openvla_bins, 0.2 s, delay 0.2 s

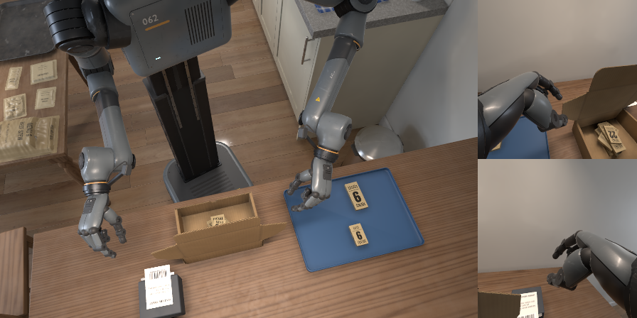R -310 218 862, 40 83 38, -34 52 -78, 20, tips 17 22 124, 26 71 125, 6 44 75, -13 40 67. L 153 111 941, -57 56 59, -26 -81 52, 19, tips 17 -21 123, 26 -71 125, 6 -43 75, -13 -40 66. Base. Camera 1147, -3 -47 -88

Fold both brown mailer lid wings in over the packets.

134 138 147 167 154 117 51 128 128 128 128 128 128 128 128 128 128 128 128 132 142 136 144 98 104 51 128 128 128 128 128 128 128 128 128 128 128 128 128 128 128
